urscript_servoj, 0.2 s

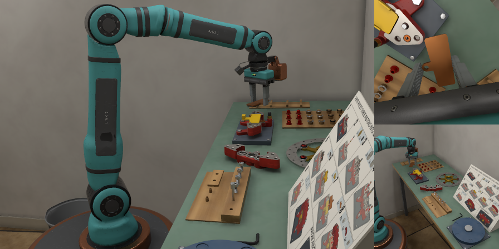R joints -28 3 104 0 72 -17, 611 287 82, 0 0 -100, -70 71 0, 51. Camera 550 -1178 505, -15 94 -32, 99 12 -9
servoj([-0.4801, 0.0587, 1.8194, 0.0018, 1.2548, -0.2985])
rq_move(136)

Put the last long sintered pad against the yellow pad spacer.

servoj([-0.3783, -0.0010, 1.8699, 0.0042, 1.2664, -0.7368])
rq_move(159)
